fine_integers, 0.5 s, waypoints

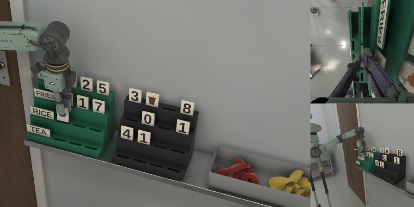R 694 185 899, 2 3 -100, 59 81 4, 6. Camera 553 -966 1782, 29 75 -60, 95 -32 6
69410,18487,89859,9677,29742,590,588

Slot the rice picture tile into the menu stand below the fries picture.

69398,18495,88793,9686,29764,721,6
